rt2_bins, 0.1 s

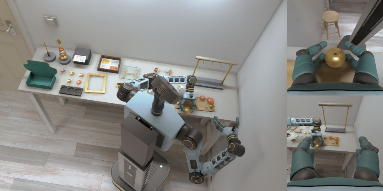R 332 -331 272, 76 56 -34, 59 -81 0, 112, tips 19 -66 131, 19 66 131, -19 66 131, -19 -66 131. L 390 -78 27, -65 -44 -62, -56 83 0, 40, tips 19 29 130, 19 -27 130, -19 -35 131, -19 36 131. Base. Camera -563 -292 1608, 45 28 -85, 61 -79 6

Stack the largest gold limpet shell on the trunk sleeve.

0 128 128 128 128 128 128 0 128 128 128 128 128 128 128 128 128 128 128 128 128 128 128 128 128 128 137 128 128 128 128 128 128 128 129 128 128 128 128 128 128 128
